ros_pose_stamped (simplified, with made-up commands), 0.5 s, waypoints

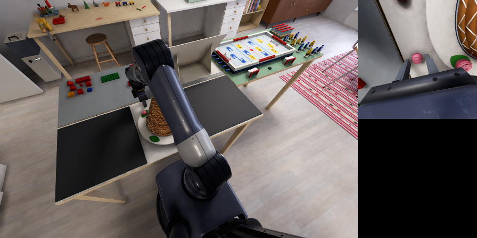R 602 104 23, -1 0 -100, -100 -4 1, 41. Base. Camera 6 126 694, 50 -22 -84, -40 -92 0
pose: {position: {x: 0.6024, y: 0.1036, z: 0.0232}, orientation: {x: 0.723, y: -0.691, z: -0.001, w: 0.004}}
gripper: {position: 0.0405}
base: {forward: 0.0000, left: 0.0000, turn_left: 0.000}

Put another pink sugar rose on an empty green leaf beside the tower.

pose: {position: {x: 0.6024, y: 0.1036, z: 0.0235}, orientation: {x: 0.721, y: -0.693, z: -0.003, w: 0.007}}
gripper: {position: 0.0345}
base: {forward: 0.0001, left: 0.0001, turn_left: -0.001}
